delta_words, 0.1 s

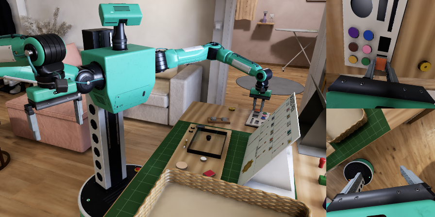R -279 319 599, 0 100 0, -67 0 -74, 110. L 566 587 1350, -1 100 0, -89 -1 47, 29. Base. Camera 624, 0 40 92, 100 -1 0

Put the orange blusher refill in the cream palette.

R right 0 tipaway 0 L left 1 down 2 close 6 B500500500
